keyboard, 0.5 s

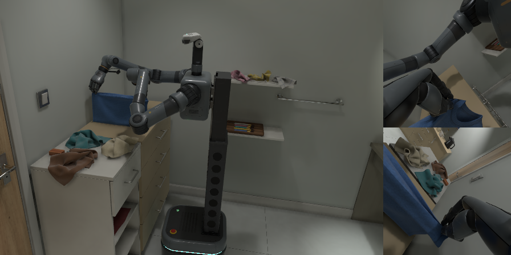R -603 564 1919, -35 93 10, -19 3 -98, 0, tips 17 39 124, 24 54 125, 6 50 126, -13 47 121. L -277 565 1863, 3 98 20, -17 21 -96, 1, tips 15 -34 124, 24 -51 125, 6 -52 126, -13 -48 122. Base. Camera 1735, 2 38 92, 100 -5 0

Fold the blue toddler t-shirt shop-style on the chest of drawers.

R> a8 f47 s40 i1 e1 L> a8 f47 s41 i4 l1 x1
